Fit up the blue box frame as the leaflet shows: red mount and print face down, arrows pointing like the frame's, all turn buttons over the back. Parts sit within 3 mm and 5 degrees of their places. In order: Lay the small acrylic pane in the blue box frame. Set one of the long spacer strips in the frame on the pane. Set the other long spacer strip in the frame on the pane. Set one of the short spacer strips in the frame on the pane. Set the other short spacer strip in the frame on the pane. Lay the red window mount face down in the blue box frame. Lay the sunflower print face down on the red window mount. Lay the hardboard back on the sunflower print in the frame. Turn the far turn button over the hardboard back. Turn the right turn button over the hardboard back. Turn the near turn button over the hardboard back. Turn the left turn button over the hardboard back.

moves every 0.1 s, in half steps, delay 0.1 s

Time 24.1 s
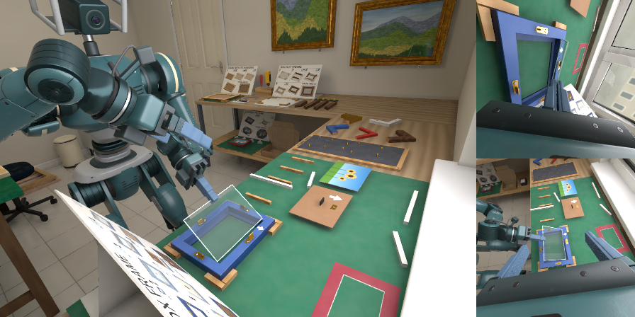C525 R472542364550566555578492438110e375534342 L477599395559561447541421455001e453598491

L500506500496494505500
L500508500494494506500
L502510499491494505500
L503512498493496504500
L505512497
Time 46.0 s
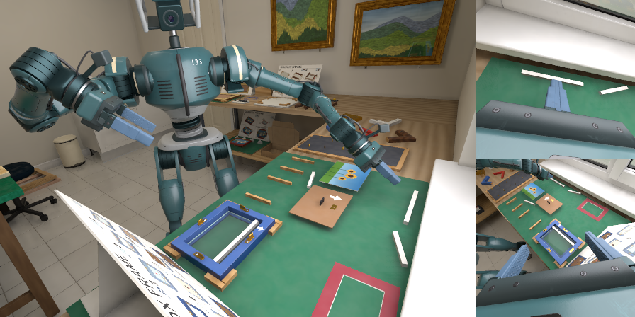C525 R451542377573566515527492404110e360534417 L610605412561562450436500423000e569556513

hold
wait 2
L511510491
L524522481
L534532470
L539534467
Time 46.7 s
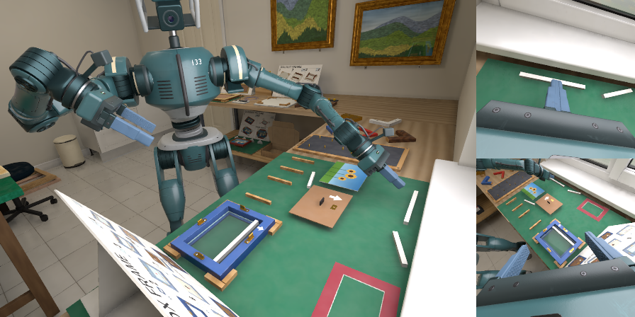C525 R451542377573567515527492404110e360534417 L612607410561562450436500423000e567558511

L535532472
L528528476
L520522483
L513520487
L508512493
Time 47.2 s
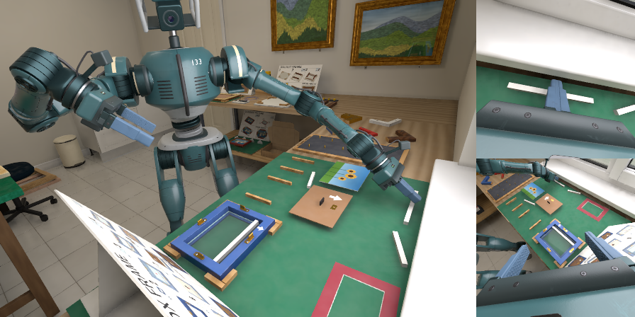C525 R451542377573567515527492404110e360534417 L621616403561562450436500423000e563562500

hold
hold
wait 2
L500504500
L500506500
L500508500
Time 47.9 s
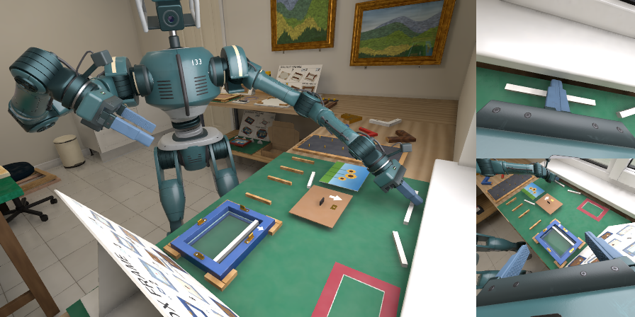C525 R451542377573566515527492404110e360534417 L622617403561562450436500423000e562563498

L501508502
L500508500
L500506500
L500506500
L500508500
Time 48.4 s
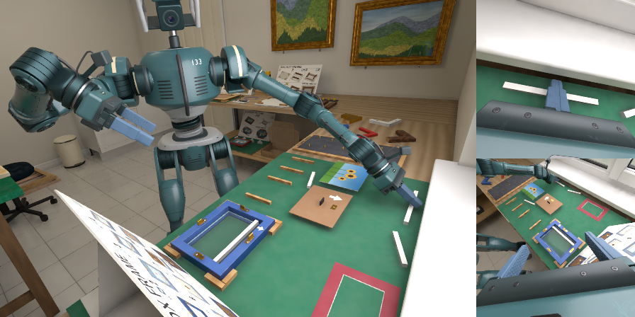C525 R451542377573566515527492404110e360534417 L622619403561562450436500423000e561564497

L500510500
L500500500
hold
hold
hold
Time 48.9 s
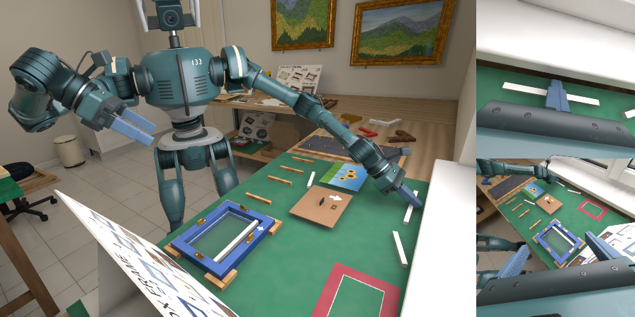C525 R451542377573566515527492404110e360534417 L622620403561562450436500423000e561564497

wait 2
L495500503
L490500506
L485502514500498500500
L481502519500496500500
L477500521500492500500
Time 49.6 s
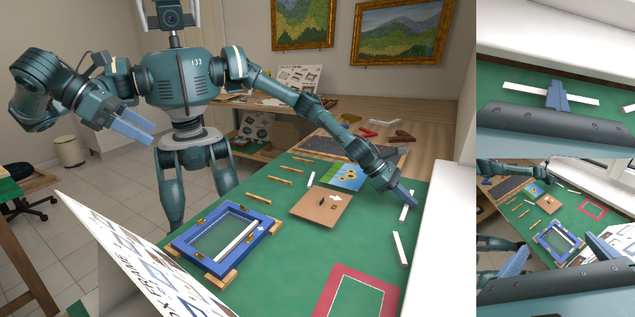C525 R451542377573566515527492404110e360534417 L619620405561562450437500422000e562564499

L473500525500488500500
L472504526500484500500
L473502525500480500500
L473504525501478502500
L473504525501476502500
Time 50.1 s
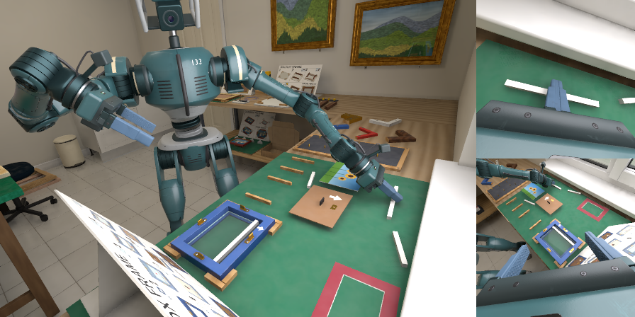C525 R451542377573566515527492404110e360534417 L613619411567561458447500415000e562566505

L478504522501476502500
L481504519500478500500
L487504513500484500500
L491506508503490501500
hold
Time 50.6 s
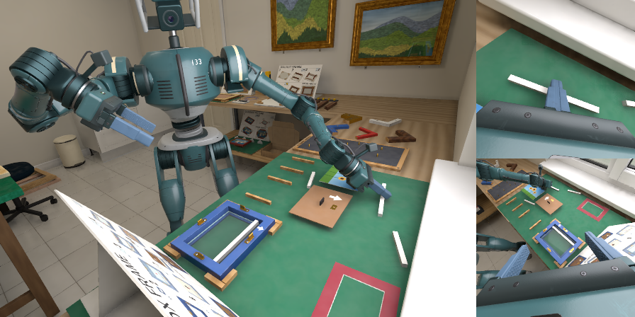C525 R451542377573566515527492404110e360534417 L607619416575561472466499406000e561569505

L498506501
hold
hold
L498488501
L500470500501502502500
L505454492496506498500
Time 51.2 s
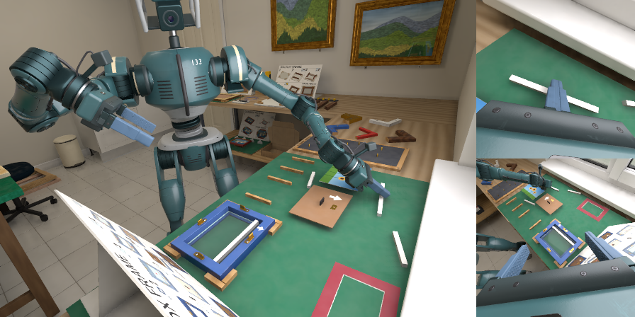C525 R451543377573567515527492404110e360534417 L607617417575561474466500406000e561568504

L506450482492514491510
L509452469482530483509
L510456459476546475514
L507460461471554475500
L502464468469558479511
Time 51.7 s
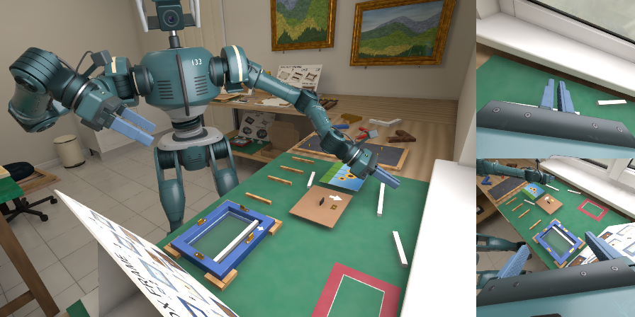C525 R451542377573566515527492404110e360534417 L609604409571544446442494419013e565564511

L494474483471558487500
L491484496477556493506
L489494509485550498500
L488502519493546500505
L490510530500546500500
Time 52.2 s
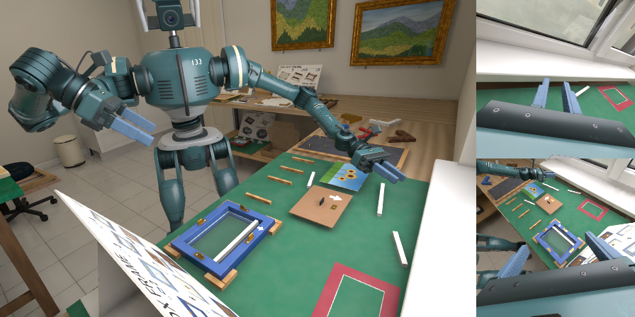C525 R451542377573566515527492404110e360534417 L607599407537524410410487459030e566562524

L490512538507546500507
L493512546518548499500
L496508551527554495506
L501506556534554491500
L509502553538552486500
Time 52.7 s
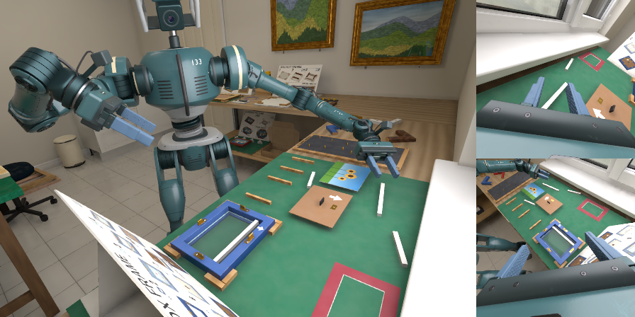C525 R451542377573566515527492404110e360534417 L605603420494540408400491503043e564564529

L515498547541546482500
L516494542538538482500
L514494531528528485500
L510496520520520490500
L505500509510510494500
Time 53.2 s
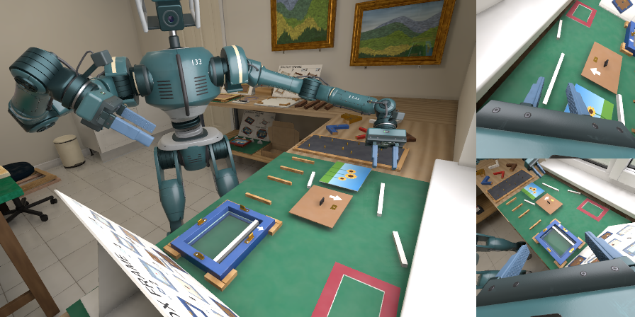C525 R451542377573567515527492404110e360534417 L609602431473568432407499536043e570553521

hold
L500500500500500500500
hold
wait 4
L494512487
L487524475500498500500
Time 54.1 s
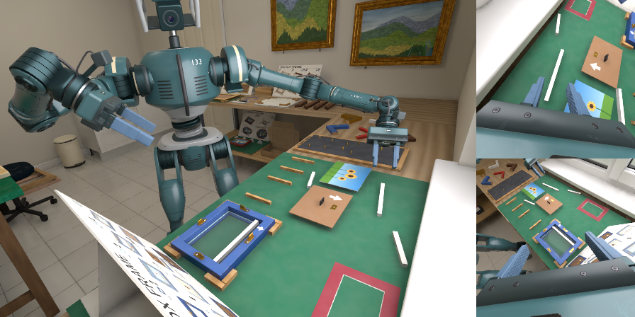C525 R451542377573566515527492404110e360534417 L609602432472571435408499539043e570552518

L481536460500496500500
L479544450499496498500
L477548446499494498500
L478546452
L485538467502496499500
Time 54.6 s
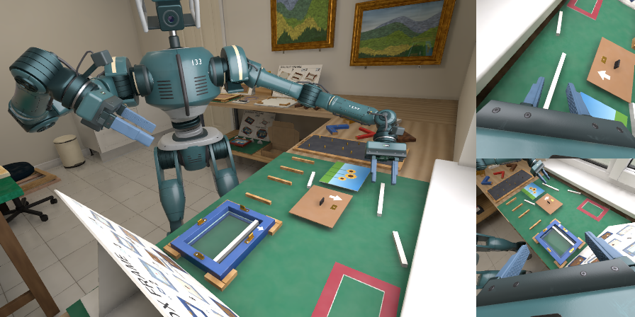C525 R451542377573567515527492404110e360534417 L604612421474570434407500536043e567558510

L491530482
L499526494
L499522498
L499512498
L500504500
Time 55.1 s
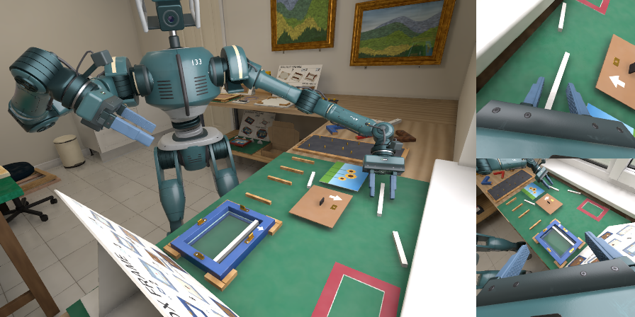C525 R451542377573567515527492404110e360534417 L602621416476571434406500534043e564562504

hold
L501500502500500500460
L500500500500500500460
L500500500500500500460
L500500500499500498466
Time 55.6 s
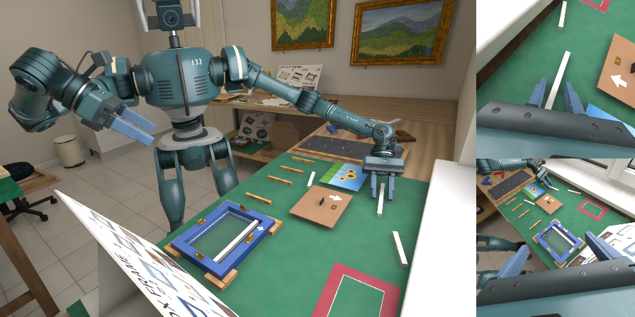C525 R451542377573566515527492404110e360534417 L602621416476571434406500534029e564562504

hold
hold
hold
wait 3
L500482500
L500460500
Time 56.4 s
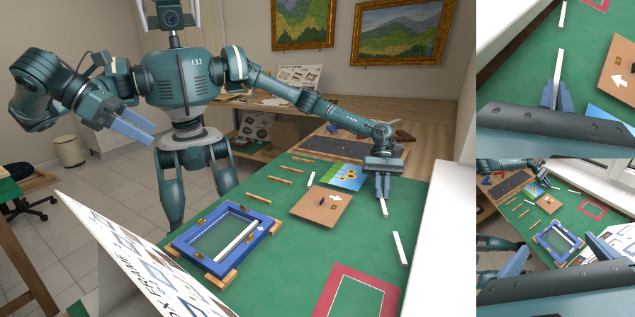C525 R451542377573566515527492404110e360534417 L602621416476571434406500534009e564562504

L500442500
L500434500
L500442500
L500458500499500503500
L500476500
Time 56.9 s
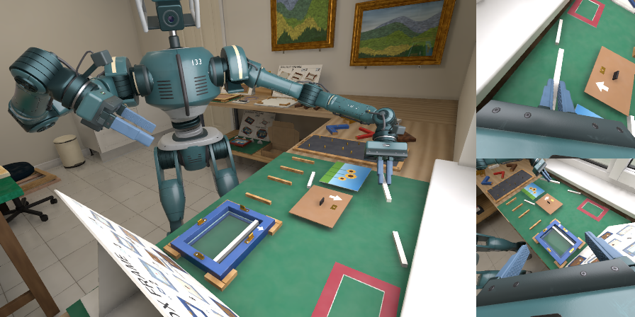C525 R451542377573566515527492404110e360534417 L602608416477571434406501534009e568556510

hold
hold
hold
B500499501
B501496504
B503492509
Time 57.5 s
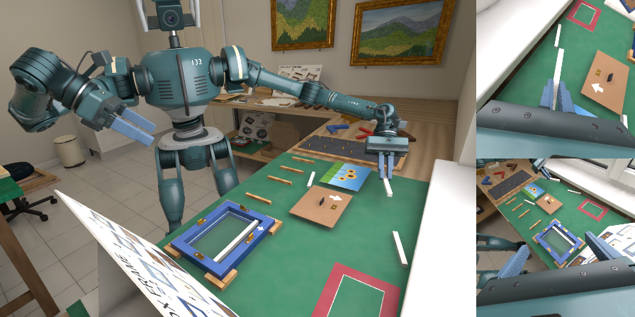C525 R451542377573567516527492404110e360534417 L602604416476570433406500534009e568555511

B504488515
B505484520
B507480524
B508477528
B509474532
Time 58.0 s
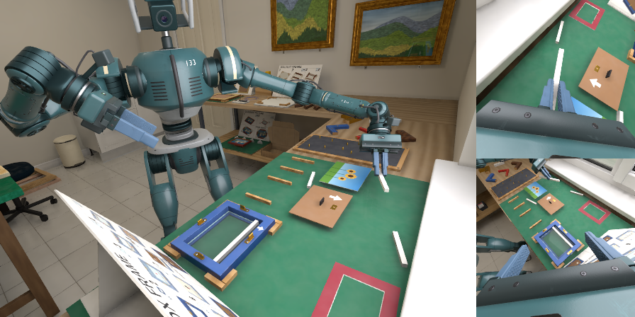C525 R453542374572567520533492406110e360534408 L601604422480570432404500528009e562555514

B510471535
B511469537
B512467540
B513466542
B513465543
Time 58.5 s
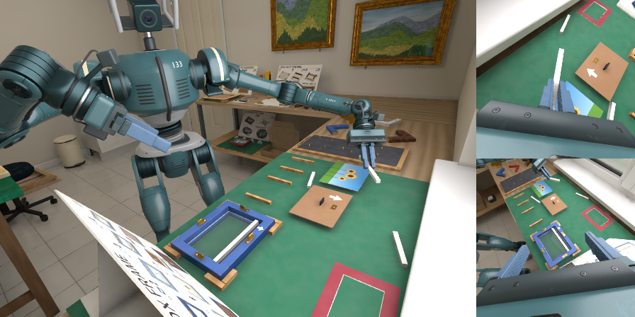C525 R459542366568567531547492412110e362534388 L599604436491570430401500513010e547555521

B513464545
B513463545
B513463545
B513464544
B513465543
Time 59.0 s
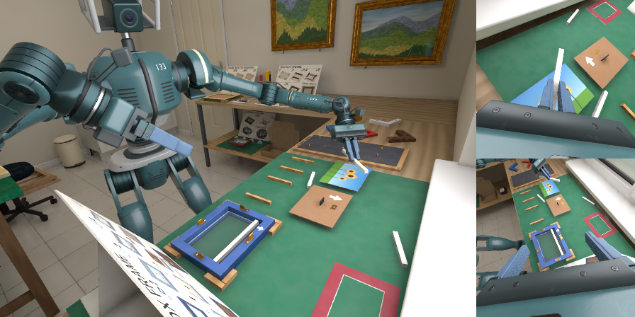C525 R467542360562567541560492421110e368534363 L594604451502570429400500497010e528555527

B512466541
B511469538
B510471536
B509473533
B508477528
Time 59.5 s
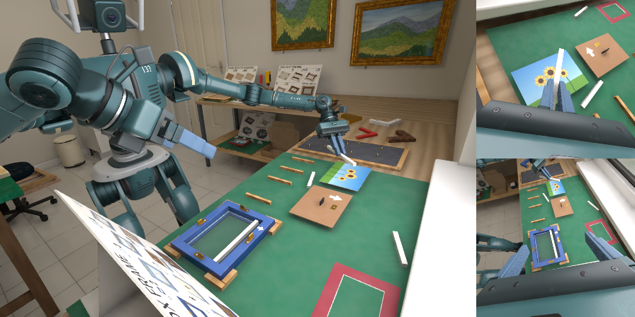C525 R477542354555567551573492432110e377534343 L586604465514570430402500480009e510555529

B507480524
B506483520
B505487516
B503491511
B501495506
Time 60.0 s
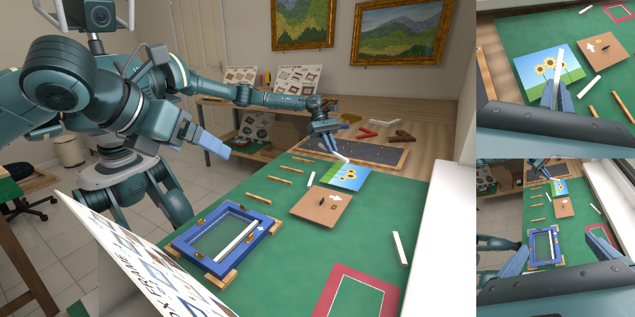C525 R481542351550566555578492438110e384534331 L581604471519571432404500473009e500555529

hold
hold
hold
hold
hold
L500482500
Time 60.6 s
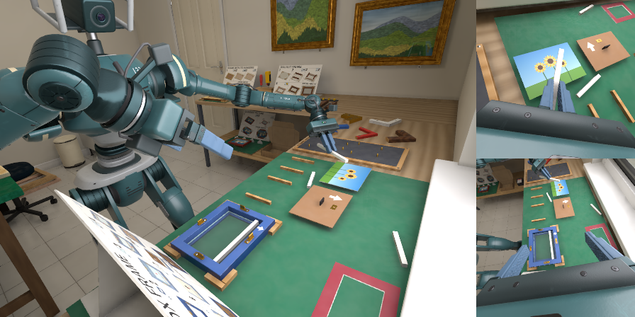C525 R482542351550566555578492438110e385534330 L581604471520571432404500472009e498555529

L496466498500502500500
L482468485500510500500
L460482468497518499500
L433498447496526500500
L412510432496532500500
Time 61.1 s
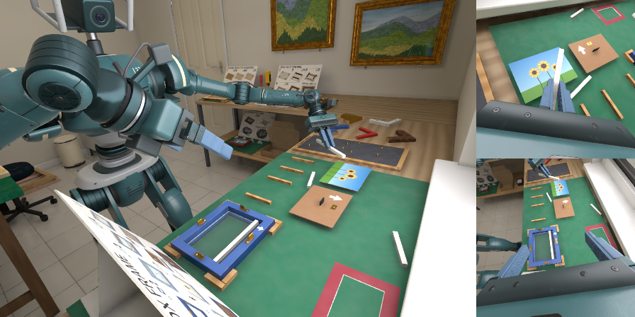C525 R482542351550566555578492438110e385534330 L577598468515570430402500479009e498553531

L400516423497532499500
L398514424497530499500
L396512425498526501500
L394512424498524501500
L393512427498524501500
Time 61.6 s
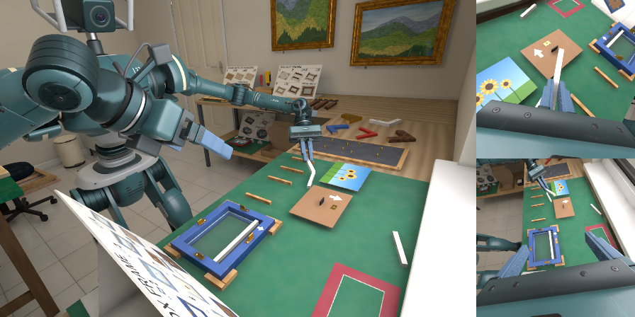C525 R482542351550567555578492438110e385534330 L550601447495568427400500507009e495556534

L396510427500524500500
L397508429501522502500
L396508427501520502500
L398508428502520499500
L396510427502522499500
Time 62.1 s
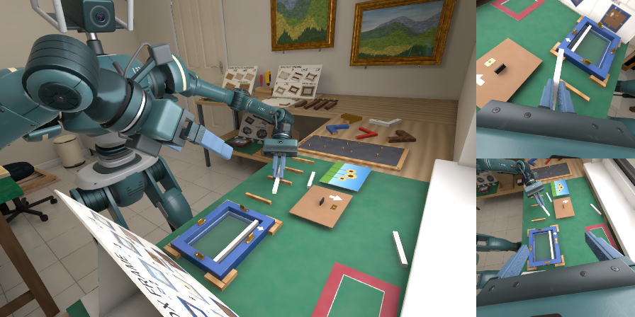C525 R482542351550567555578492438110e385534330 L521604427480569430404500528009e495561530

L396510427502522499500
L396512427502522499500
L399514430503522498500
L402516431505522497500
L412514436505522497500
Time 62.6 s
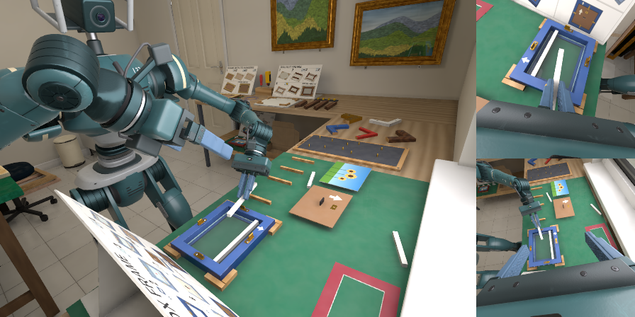C525 R482542351550567555578492438110e385534330 L492608407467571438412500547009e496570514

L424512443505520497500
L446510460503516498500
L464508475502512499500
L483504487
L496502498500502500500
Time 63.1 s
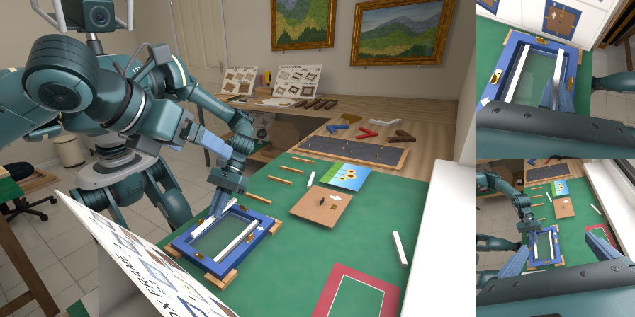C525 R482542351550567555578492438110e385534330 L474611393458574447421500562009e495576497

hold
hold
L500500500
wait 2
L498508497503502498500
L496514493507502496500
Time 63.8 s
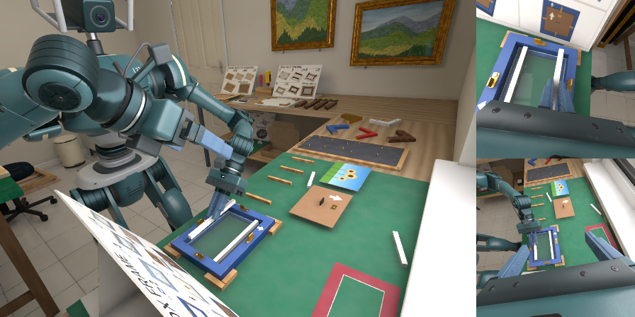C525 R482542351550566555578492438110e385534330 L473611393458574447422500562009e495576497

L497514495505502497500
L499512498
L500512500
L500510500
L498506497
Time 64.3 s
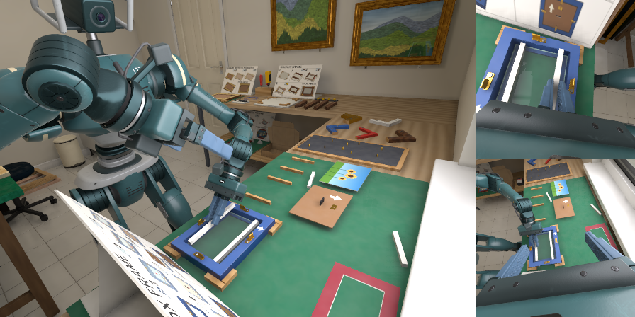C525 R482542351550567555578492438110e385534330 L473615392459576450423499563009e495577494

L495502496
hold
L500500500498500501500
L500504500495500503500
L500508500493500504500
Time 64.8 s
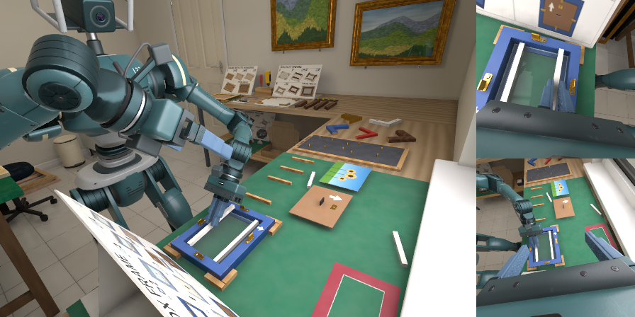C525 R482542351550567555578492438110e385534330 L472616391459576450423499563009e494577494

L500512500495500503500
L500516500
L500514500
L500510500501500502510
L501506502500500500508
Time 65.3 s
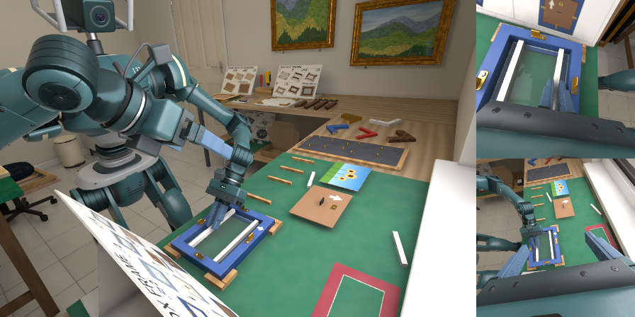C525 R482542351550566555578492438110e385534330 L472619391457573447423500563009e493579495

hold
L500500500500500500500
hold
hold
hold
L502484499
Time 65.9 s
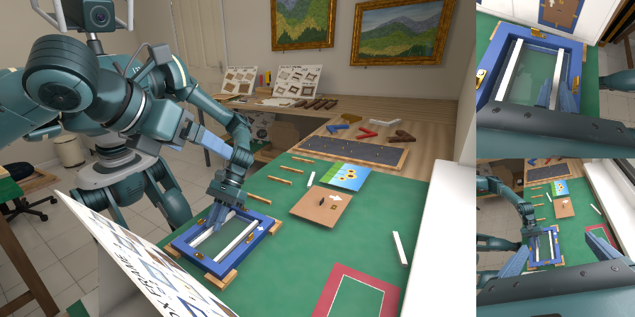C525 R482542351550566555578492438110e385534330 L472620392457573448423500563017e493579495

L505472497500500500510
L520478486
L534490475502500499515
L538498470
L533506473500498500504
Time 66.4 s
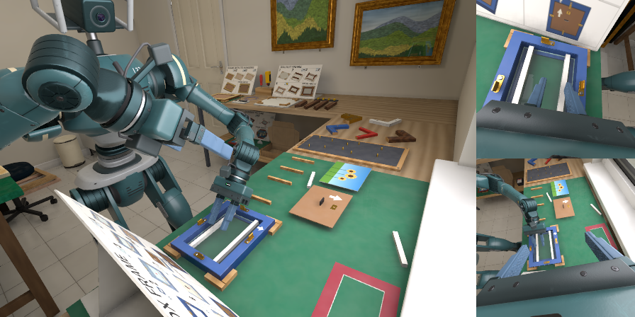C525 R482542351550567555578492438110e385534330 L476616389457574448423499563036e494577492

L520518486
L509522495500500500508
L502516499
L500506500499500498540
L500500500499500498540
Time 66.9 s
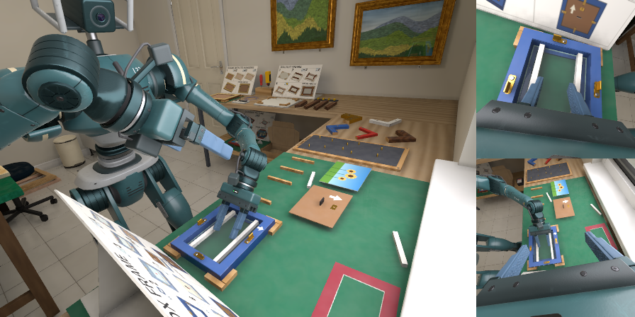C525 R482542351550567555578492438110e385534330 L481619385457574448422499563052e494577488

L500500500500500500535
hold
hold
hold
hold
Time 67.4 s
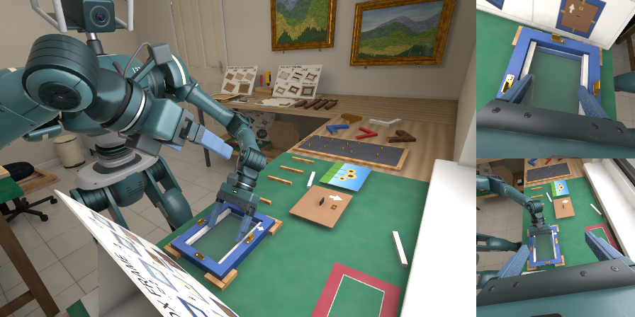C525 R481542352550567555578492438110e385534330 L481619385457574448423499563090e494577488

hold
L502500499500500500488
hold
hold
hold
hold
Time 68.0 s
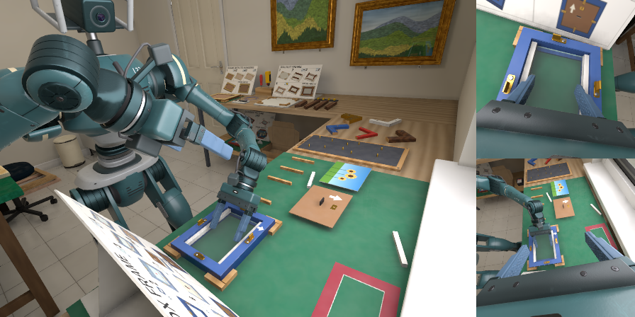C525 R482542351550566555578492438110e385534330 L481619385457574448423499563078e494577488

hold
L500496500500500500492
L500488500
L500472500
L504458502500498500496
L519456516
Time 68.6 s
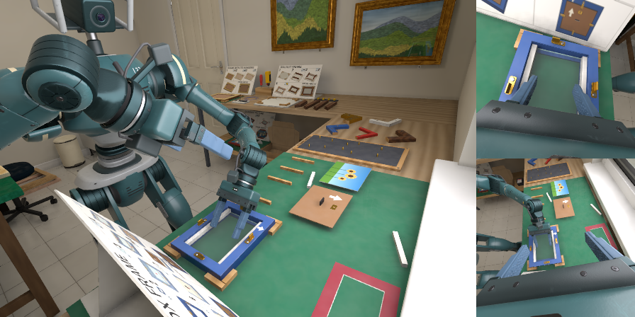C525 R482542351550566555578492438110e385534330 L481616385457574448423499563070e495576488

L536464532497498499493
L557472552497496499500
L574478568498496501494
L580484575497496502500
L585490579497494502495
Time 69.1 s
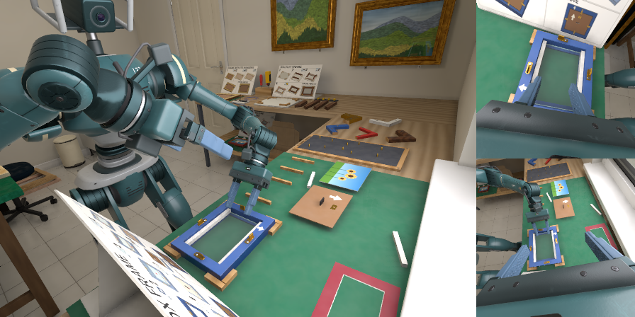C525 R482542351550566555578492438110e385534330 L493607396459573445421501561053e499571499

L587494578498494501500
L586496577498494501495
L585500579500494500500
L585502579500494500495
L585504579498494501500
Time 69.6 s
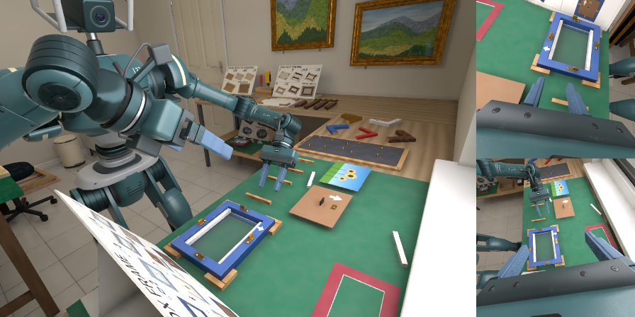C525 R482542351550566555578492438110e385534330 L517605418462571441417501556043e500565515

L585506579500494500494
L585508579500492500500
L585508579500490500495
L585510579500490500500
L583508576500490500500
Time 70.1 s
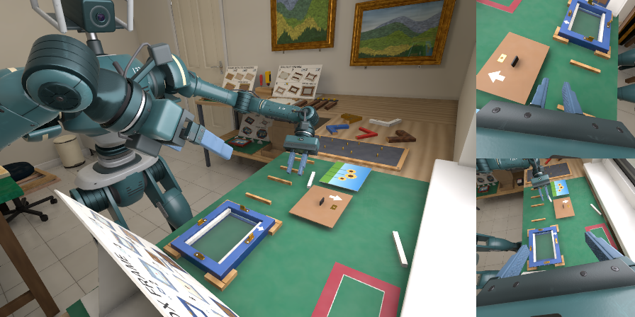C525 R482542351550566555578492438110e385534330 L538606438465571439414501551027e500560520

L572510569503490501500
L560510557503490501500
L544510541502492499500
L528508527502494499500
L515504514
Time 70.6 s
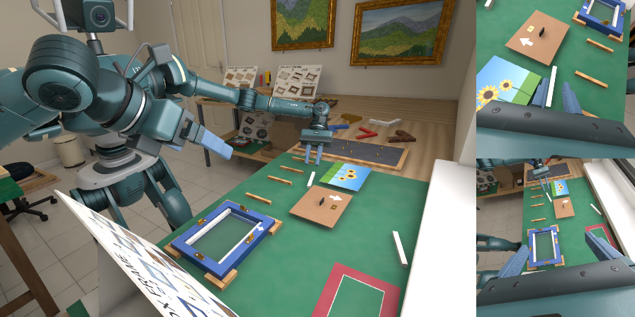C525 R482542351550567555578492438110e385534330 L559609458470570435409500542027e504557514

hold
hold
hold
hold
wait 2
L496512493
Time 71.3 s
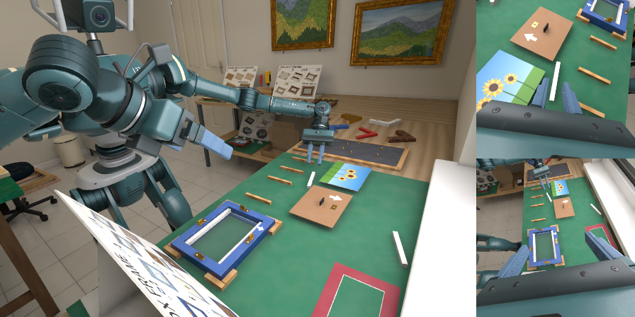C525 R482542351550566555578492438110e385534330 L560609460471571435409500541027e504557513

L492524486
L489532481
L489536481
L493534488
L497526495
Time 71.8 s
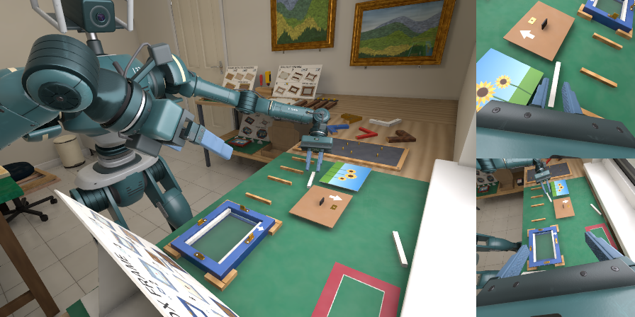C525 R482542351550566555578492438110e385534330 L558616456471571435409500541027e503560511

L499520498
L499518498
L500512500
L500504500
hold
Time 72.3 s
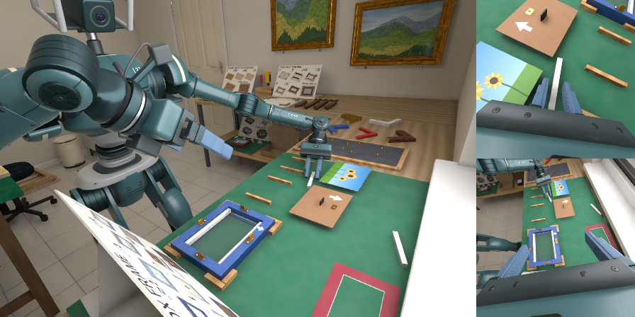C525 R482542351550567555578492438110e385534330 L558621455471571435409500541027e503561508

L500500500500500500473
hold
hold
hold
hold
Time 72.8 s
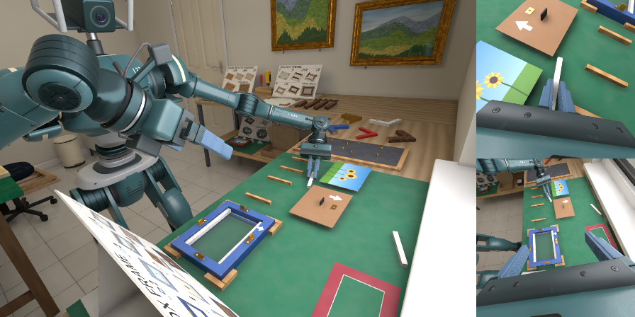C525 R482542351550566555578492438110e385534330 L558621455471571435409500541010e503561508

hold
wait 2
L500480500
L499462498497498502500
L489450486488490507500
L475444466477482512500
